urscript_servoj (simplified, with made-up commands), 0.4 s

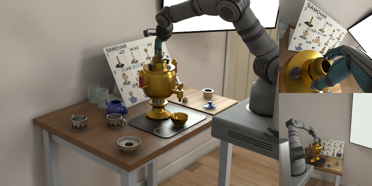R joints -59 32 -61 95 -1 43 52, 550 25 275, -1 0 -100, 73 -68 -1, 66, tips 12 0 105, 20 79 105, 6 79 106. Torso joints 565. Base. Camera -526 1292 730, 64 -68 -35, -73 -68 -1
servoj([-1.0256, 0.5549, -1.0592, 1.6621, -0.0122, 0.7519, 0.8991])
rq_move(46)
set_thumb([0.012, 0.000, 0.105])
set_index([0.020, 0.079, 0.105])
set_middle([0.006, 0.079, 0.106])
set_torso([0.565])
set_base([0.000, 0.000, 0.0000])

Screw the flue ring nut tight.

servoj([-0.4204, 0.2625, -0.4714, 1.7980, 0.3820, 0.4966, -0.3877])
set_base([0.000, 0.000, 0.0001])
